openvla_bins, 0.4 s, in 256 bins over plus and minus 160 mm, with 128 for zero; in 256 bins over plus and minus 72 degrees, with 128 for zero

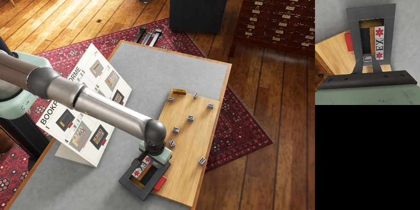R -5 216 921, 3 59 80, -81 -46 37, 25. Base. Camera 927, -3 -59 -80

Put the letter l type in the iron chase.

129 131 135 128 128 128 47 128 128 128
